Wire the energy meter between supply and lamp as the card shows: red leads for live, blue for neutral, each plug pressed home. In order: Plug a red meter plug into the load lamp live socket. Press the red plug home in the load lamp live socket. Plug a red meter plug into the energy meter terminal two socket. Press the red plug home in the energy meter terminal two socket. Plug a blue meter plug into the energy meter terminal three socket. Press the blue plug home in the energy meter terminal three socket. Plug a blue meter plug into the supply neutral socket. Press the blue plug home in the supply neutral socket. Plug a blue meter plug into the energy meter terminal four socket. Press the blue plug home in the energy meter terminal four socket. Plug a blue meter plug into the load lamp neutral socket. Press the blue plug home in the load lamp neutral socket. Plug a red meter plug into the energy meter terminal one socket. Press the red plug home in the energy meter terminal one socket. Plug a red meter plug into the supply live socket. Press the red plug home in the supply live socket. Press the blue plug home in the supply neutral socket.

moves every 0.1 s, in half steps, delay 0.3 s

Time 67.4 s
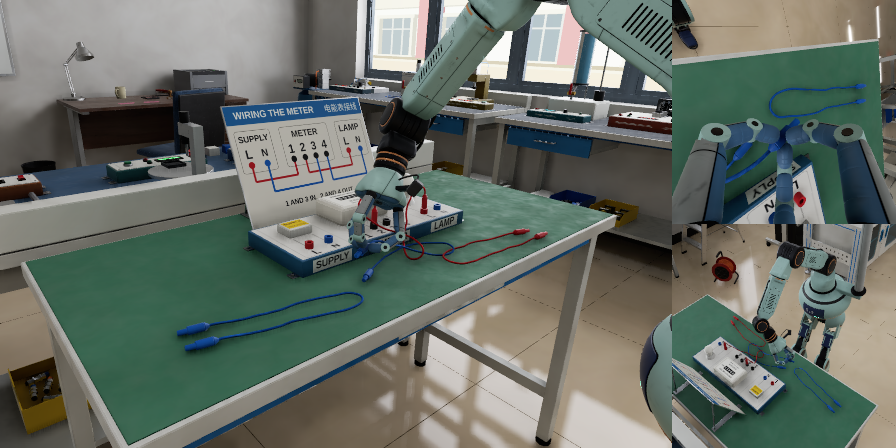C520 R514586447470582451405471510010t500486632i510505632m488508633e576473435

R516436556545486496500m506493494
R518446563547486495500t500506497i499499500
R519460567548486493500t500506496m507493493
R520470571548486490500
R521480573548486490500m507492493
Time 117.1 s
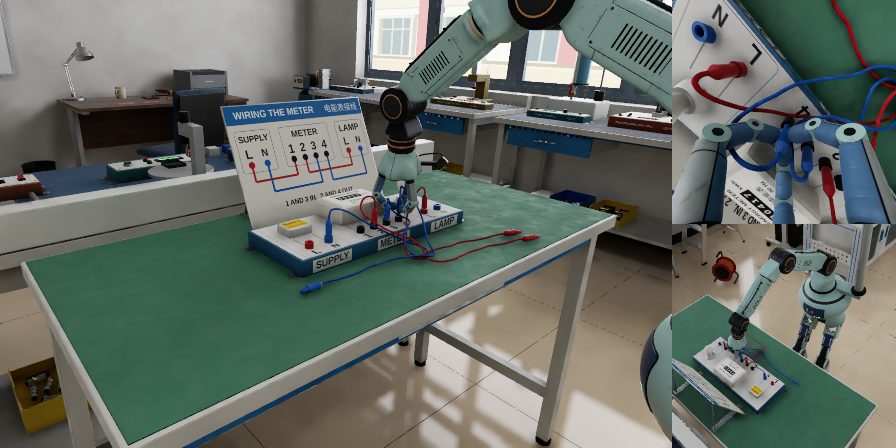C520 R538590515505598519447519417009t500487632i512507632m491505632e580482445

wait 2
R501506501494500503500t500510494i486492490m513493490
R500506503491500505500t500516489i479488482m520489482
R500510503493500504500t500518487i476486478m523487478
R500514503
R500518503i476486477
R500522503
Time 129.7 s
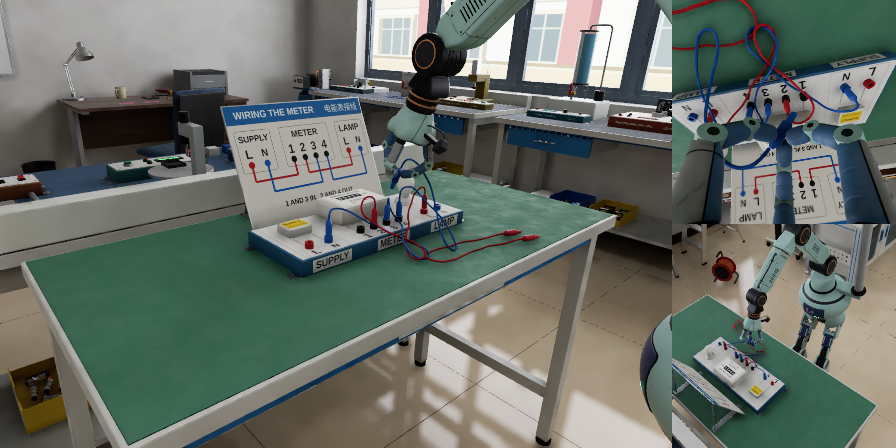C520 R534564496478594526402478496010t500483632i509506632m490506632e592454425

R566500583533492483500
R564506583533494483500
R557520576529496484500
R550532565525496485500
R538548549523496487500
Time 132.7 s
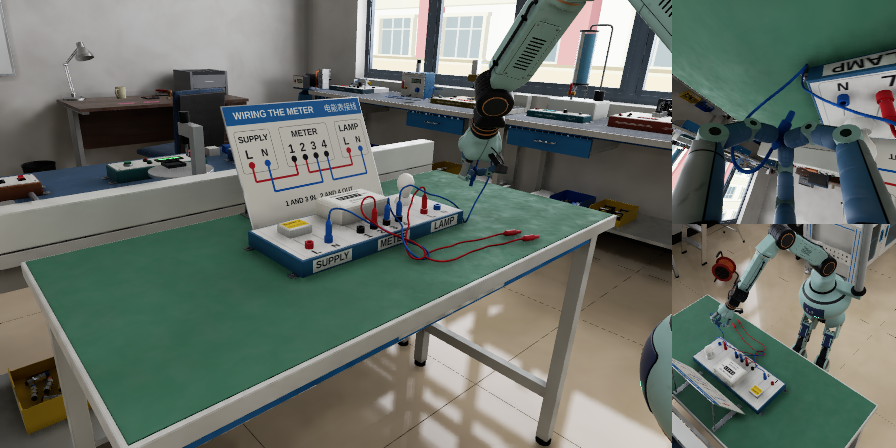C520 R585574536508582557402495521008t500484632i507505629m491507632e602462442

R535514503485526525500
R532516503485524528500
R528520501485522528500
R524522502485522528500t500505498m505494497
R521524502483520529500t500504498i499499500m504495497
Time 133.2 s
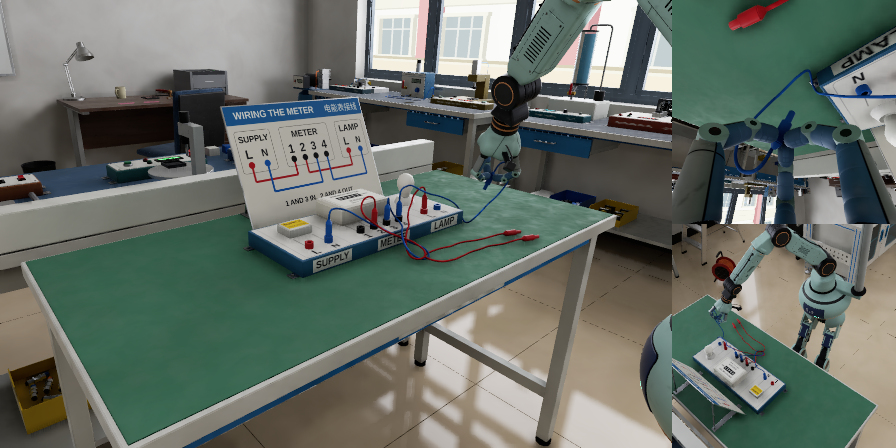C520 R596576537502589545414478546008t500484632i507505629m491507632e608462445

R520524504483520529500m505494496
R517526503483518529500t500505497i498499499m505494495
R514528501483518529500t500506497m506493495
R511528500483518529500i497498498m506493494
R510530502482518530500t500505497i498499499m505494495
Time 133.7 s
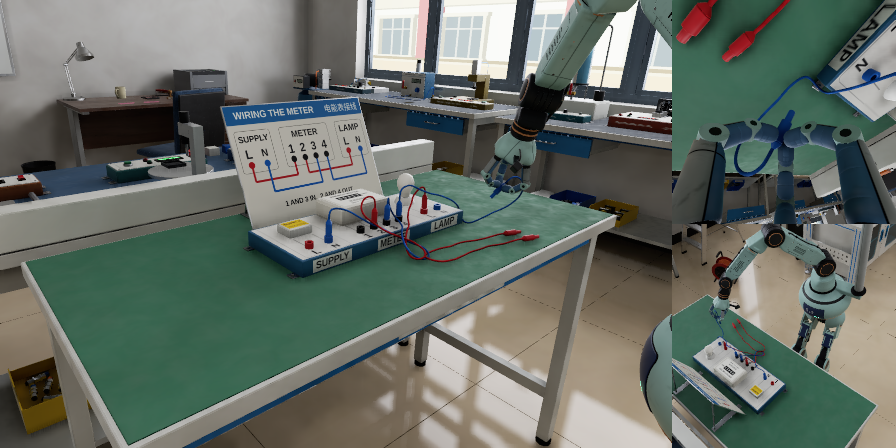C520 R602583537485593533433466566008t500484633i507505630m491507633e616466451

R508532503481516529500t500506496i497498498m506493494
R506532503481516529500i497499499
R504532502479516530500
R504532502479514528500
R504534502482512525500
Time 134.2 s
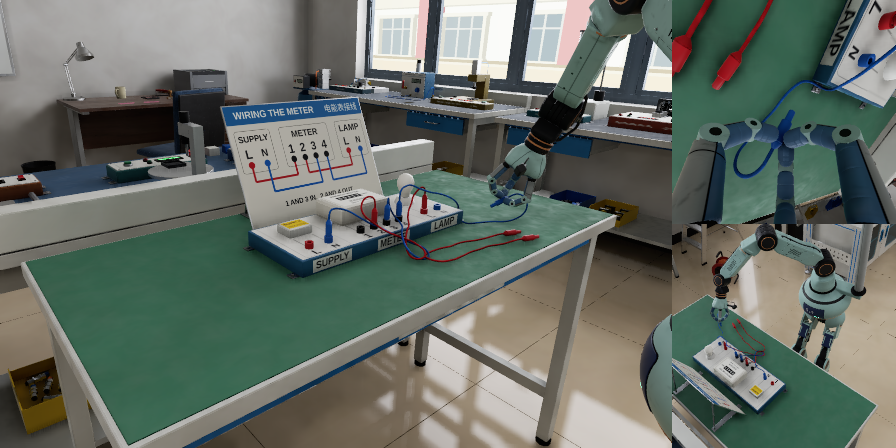C520 R604591537465591521456463582007t500485633i507504629m492507633e624475459

R503536500484510521500
R500538500490506512500t500504497i499500500m504494496
R500534500t500503498m503495497
R500522500t500501499i499500500m501498499
Rt500499500i501500500m499501500
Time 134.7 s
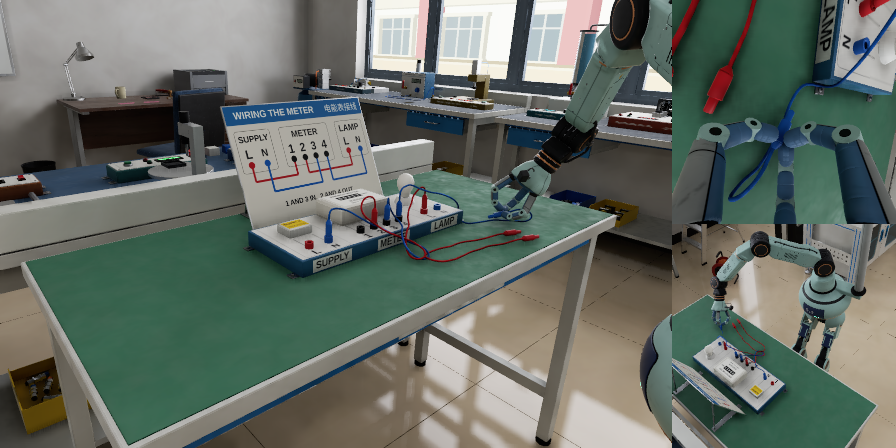C520 R604600537446583511475471592008t500485633i507505630m492508633e631488466

R500504500t500497500i503502501m497502500
Rt500495500i505503501m495503500
Ri509505503m491503501
Rt500496500i509505503m490502501
Rt500496500i507503503m490501501
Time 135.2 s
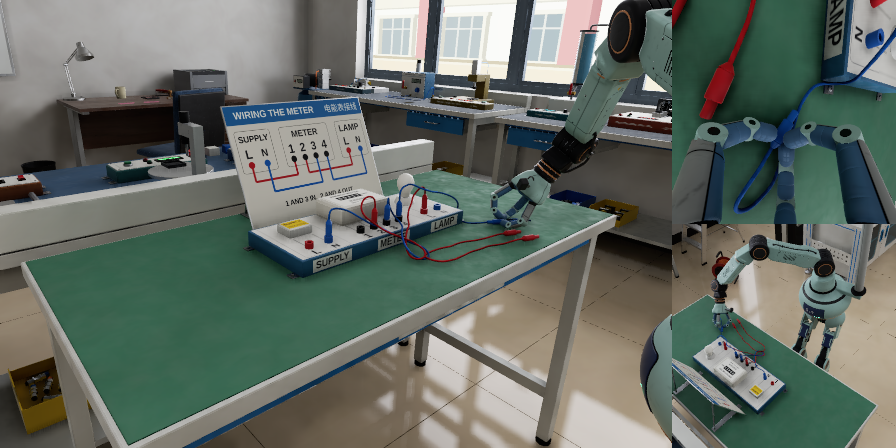C520 R605604537444582511476472593009t500483633i507505629m492508632e631492468

Ri502501501m491500501
Ri500500501
R501502499t500499501m493499502
R504488499
R510472499m494499503
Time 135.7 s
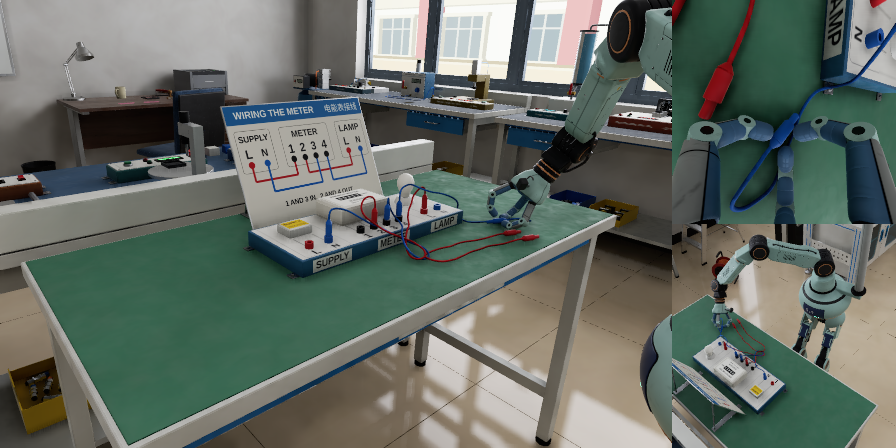C520 R604604537444582511476472593024t500478632i517510632m485511631e631492468

R519462496t500501500m498499502
R527462494t500503500m504500500
R530466494t500504500m505500499
R528476495
R517488498t500501500
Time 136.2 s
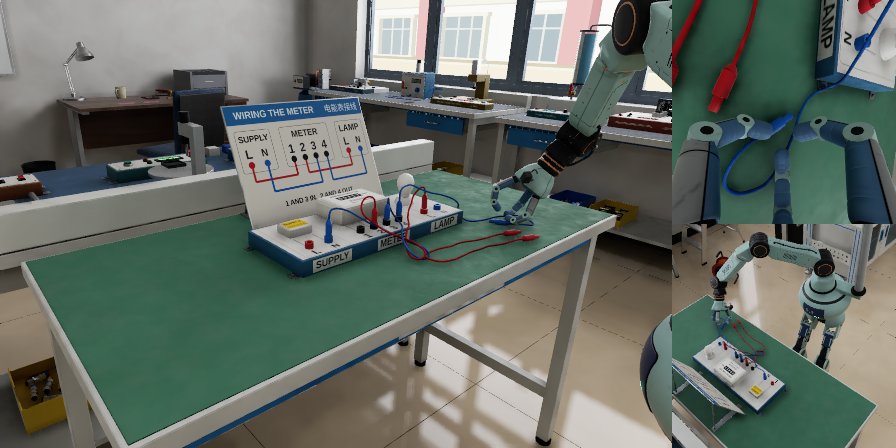C520 R607599536444582511476472593028t500477633i517510633m478510634e632488466

hold
hold
R500500500m501500500
R500500500499502501500
R501500499491512503500
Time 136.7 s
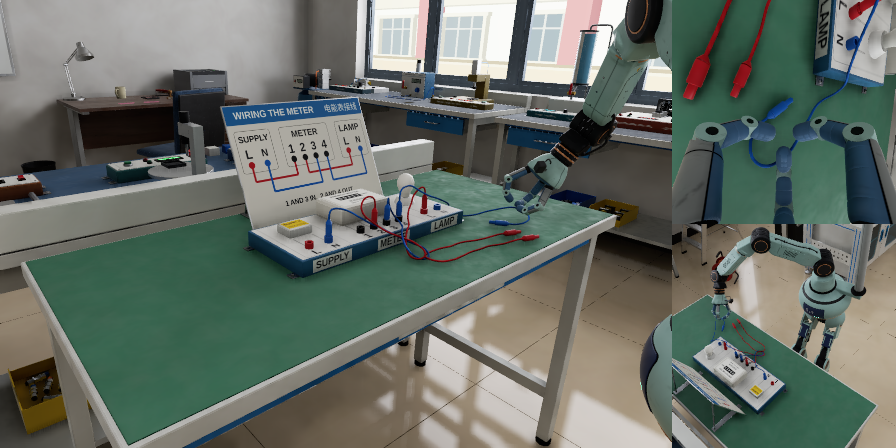C520 R612593535444582511476472593023t500481633i517510633m483510633e635484464

R500500497484524504500
R500500497477534505500
R499500499474540505500
R499500499472544505500
R500500497472544505500
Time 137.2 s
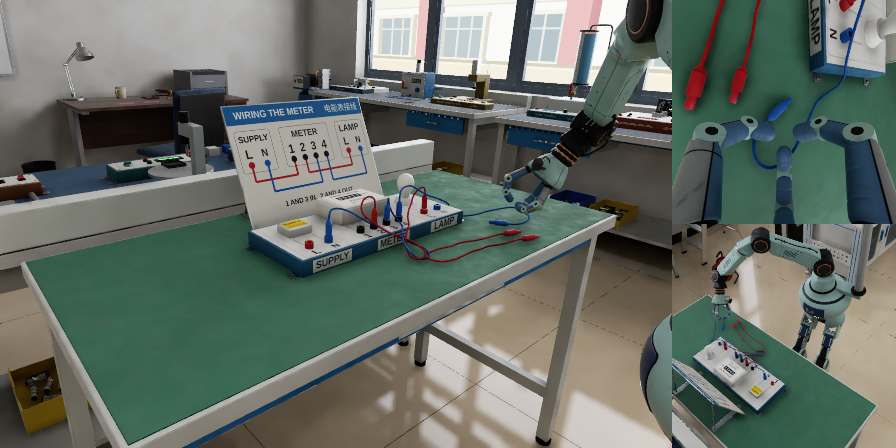C520 R612593535444582511489479597023t500481633i517510633m483510633e635484464

R500500497473544506500
R500500500473542506500
R500500500471542507500
R500500497471544507500
R500500497473542506500
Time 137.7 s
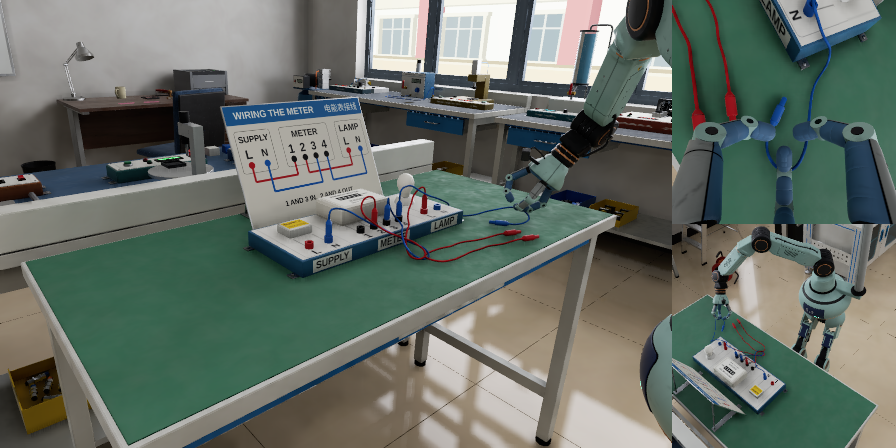C520 R612593535444582512530506595023t500481633i517510633m483510633e635483464

R500498497473542506500
R500500497473542506500
R500500497473544506500
R499500499471544507500
R500500500471542507500
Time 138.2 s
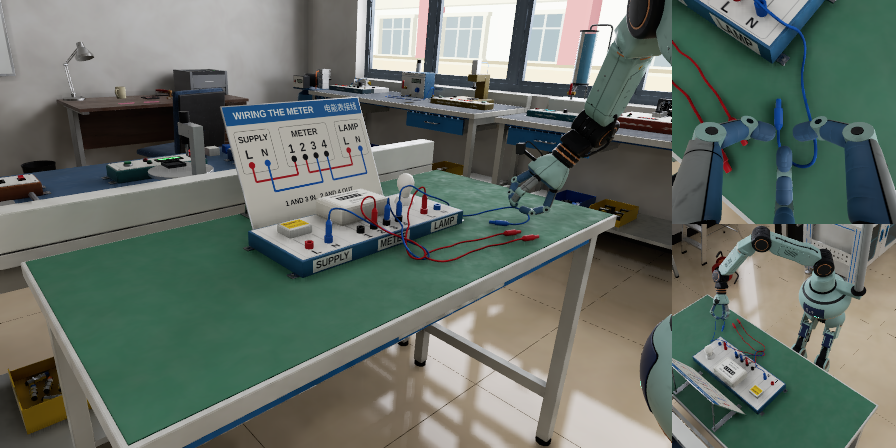C520 R612593534444582513563532571023t500481633i517510633m483510633e635483463

R501502499473542506500
R500500497473542506500
R500500497473542506500
R500500497473542506500
R499500499474542508500
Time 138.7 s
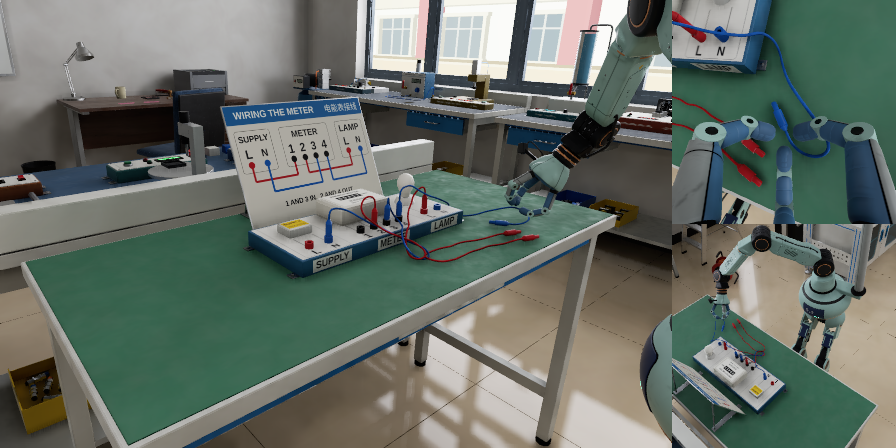C520 R612593534444582515581550529023t500481633i517510633m483510633e635482463

R499500499474540508500
R499500493481530506500
R499498490489518502500
R502498493494508503500
R500500497499502501500
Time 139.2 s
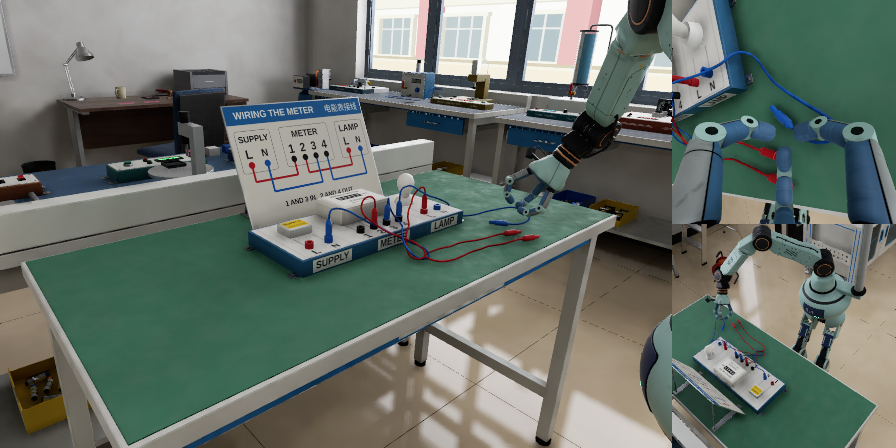C520 R612593533445582516580557484023t500481633i517510633m483510633e634481463

R500502500
hold
hold
hold
hold
R491512503500498500500
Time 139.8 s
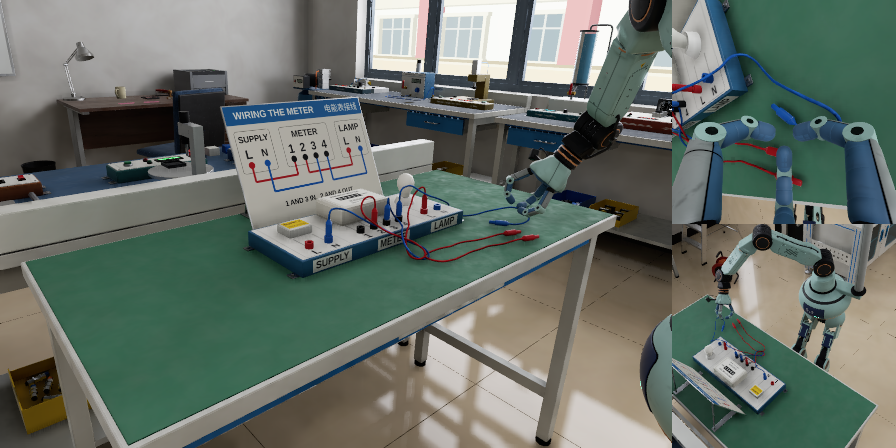C520 R612593532444582516578558478023t500481633i517510633m483510633e634480462

R484524504499496499500
R479530506499494499500
R476534506501494499500
R477532505501496499500
R481526504500498500500
R487518504
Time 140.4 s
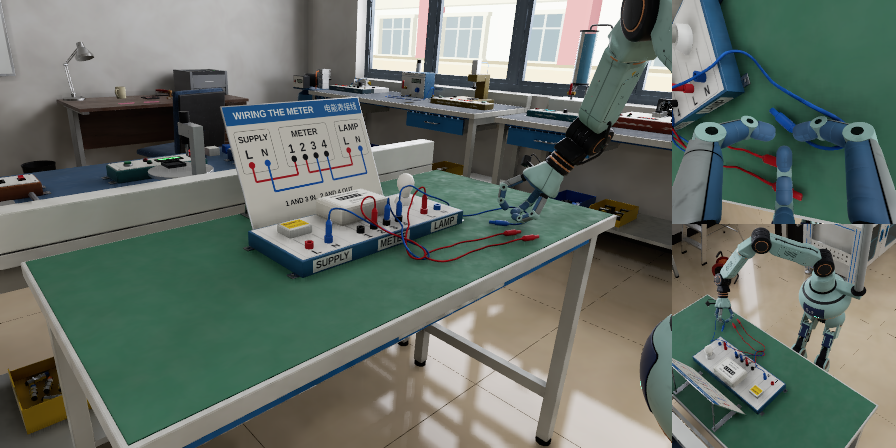C520 R608598533445582513580557480023t500481633i517510633m483510633e633484464

R491514503t500505500i496497500m504497500
R494508500
R499506499t500505500i496498500m504498500
Rt500502500i495498500m505498500
R500506500t500500499i498500499m502500499
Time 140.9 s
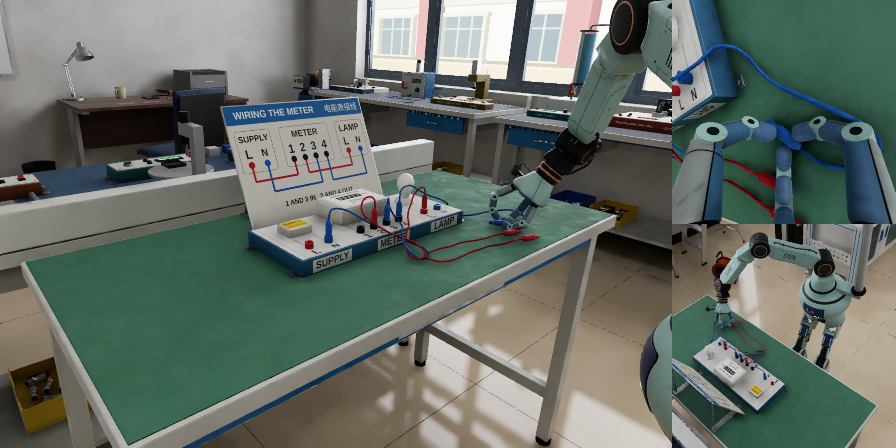C520 R604604534445582513580557481018t500483633i515508633m485508633e631489467

Rt500503498i495498497m505498497
Rt500504498i494498496m506498496
hold
R500504500t500504498i494498496m506497496
R500496500i493497496m507497496
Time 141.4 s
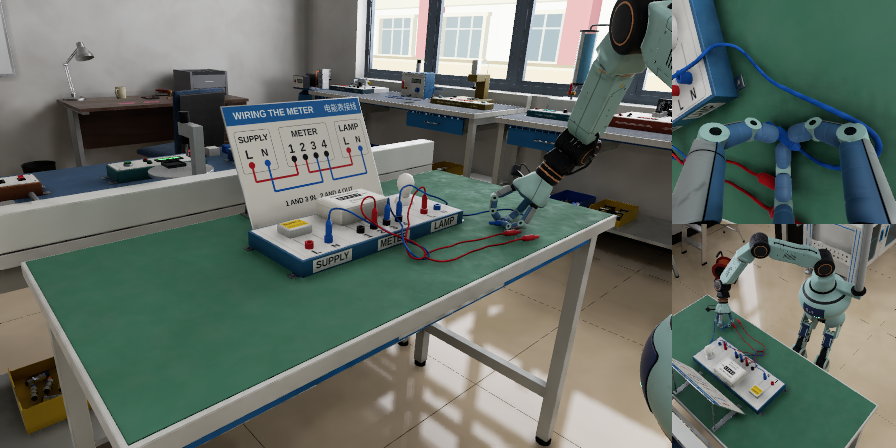C520 R604604533444582513580557481013t500485632i513506633m487506633e631489467

R500486500t500505498i492497495m508497495
R500472500m508497495
R500460500
R500448500i492497495
R500440500
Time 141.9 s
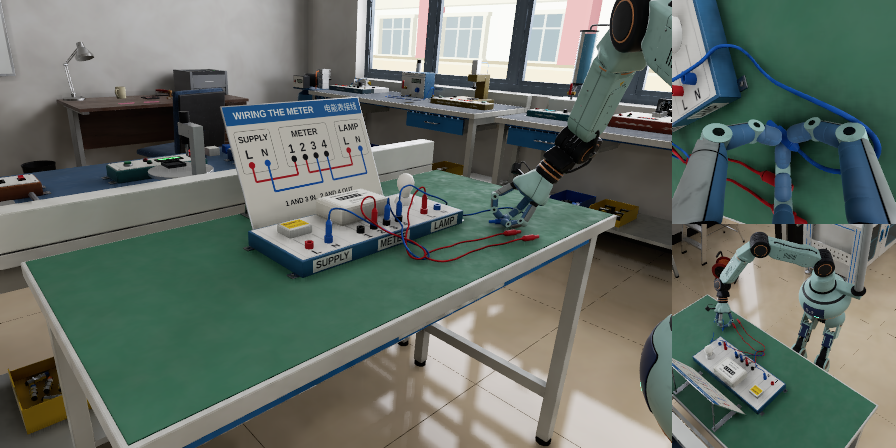C520 R604602534444582513580557481010t500489630i512505632m487506633e631488466

R500444500m509496495
R500456500
R500476500
R500492500
hold
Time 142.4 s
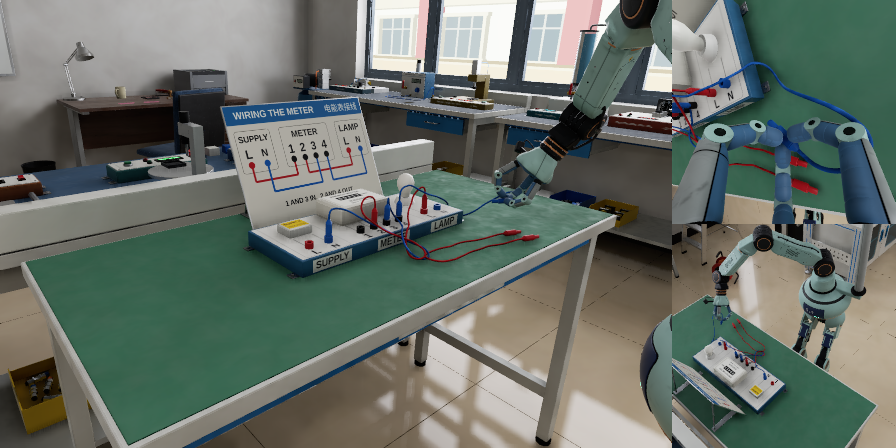C520 R604588533445582513580557481009t500490630i512505632m487506633e630479462

hold
R496488501508488500500
R490476501517474498500
R489470500524464497500
R486466499528460498500
R484464501530460497500
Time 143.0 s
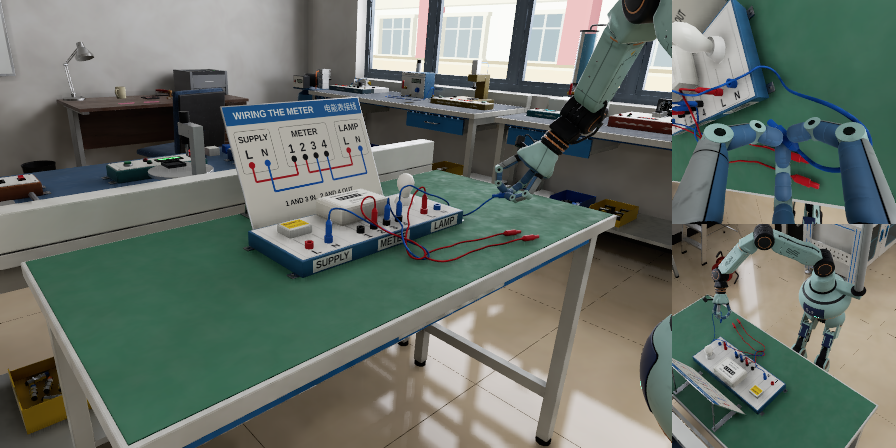C520 R604585534444582513581557486009t500490630i512505632m488506633e630477460

R484466501530458497500
R483470502531458498500
R480472502531460498500
R479472501531460498500
R479476501530460497500
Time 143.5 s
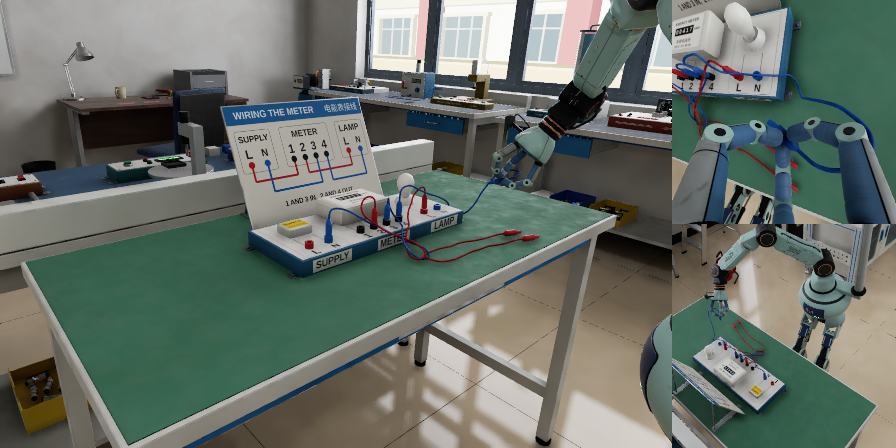C520 R600576534442580513579553530009t500490630i512505632m488506633e629472457

R474478502533460497500
R472480502533460497500
R473482500533460497500
R474486502533460497500
R472488502533460497500
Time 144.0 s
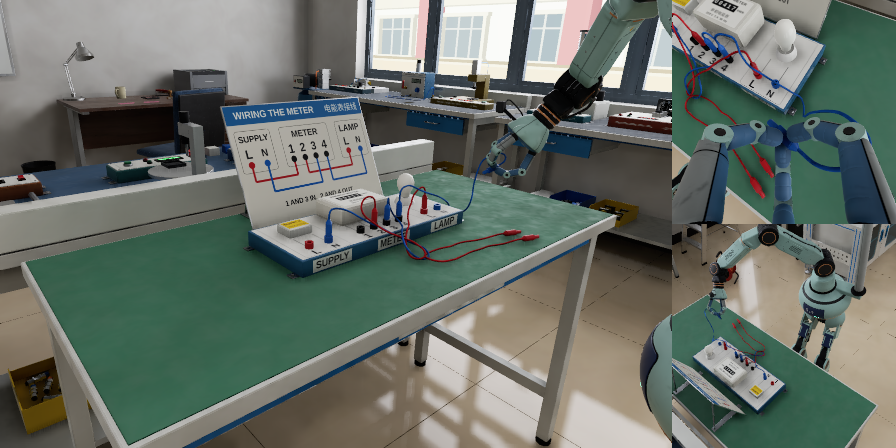C520 R594569534439578514561535571009t500490630i512505632m488506633e627469455

R469490502533460497500
R469492502533462497500
R469494502533462497500
R469496502535462497500
R469498502535462497500
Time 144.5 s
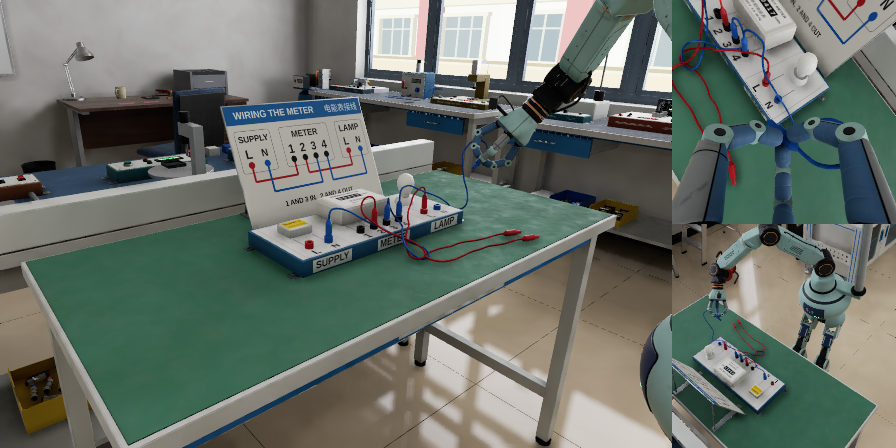C520 R586565535436575514529506596009t500490630i512505632m488506633e624468454

R469498502535462497500
R469502502535462497500
R466506502535464497500
R467510503535464497500
R472514502535464497500
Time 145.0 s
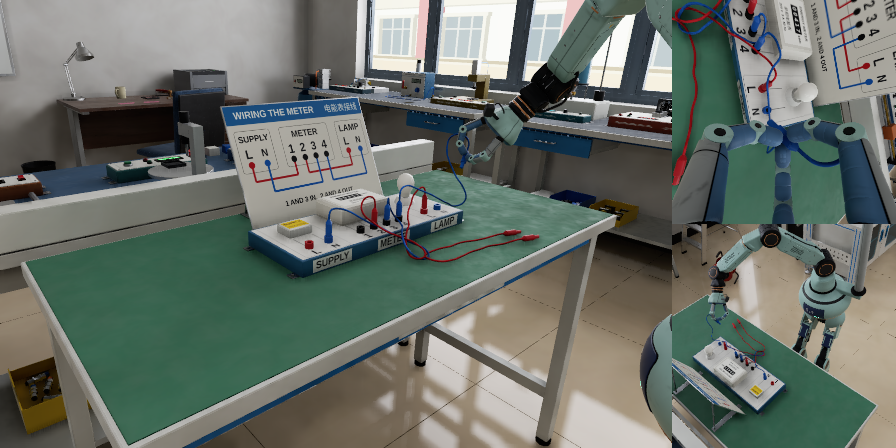C520 R577564535433573515493474596009t500490630i512505632m488506633e620469454

R473520500537464496500
R479528501537464496500
R484532501537464496500
R487534501537464496500
R492538500537464496500
